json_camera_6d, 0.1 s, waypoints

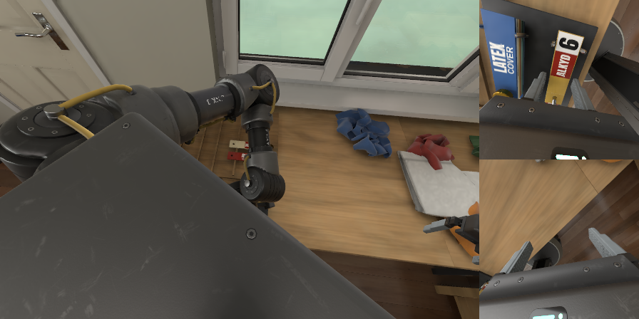R 573 227 520, 0 50 87, 77 56 -32, 110. L 3 203 672, 0 50 87, -12 86 -50, 50. Head 40 60. Camera 1459, 0 -50 -87
{"right": {"position": [0.573, 0.227, 0.520], "rotation": [0.643, -0.664, 0.383, 0.766, 0.557, -0.320], "gripper": 0.110}, "left": {"position": [0.003, 0.203, 0.672], "rotation": [0.993, 0.103, -0.058, -0.119, 0.861, -0.495], "gripper": 0.050}, "head": [0.697, 1.049]}

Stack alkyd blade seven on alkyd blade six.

{"right": {"position": [0.573, 0.227, 0.519], "rotation": [0.643, -0.664, 0.383, 0.766, 0.557, -0.320], "gripper": 0.110}, "left": {"position": [0.003, 0.173, 0.650], "rotation": [0.992, 0.106, -0.066, -0.125, 0.859, -0.496], "gripper": 0.050}, "head": [0.695, 1.048]}
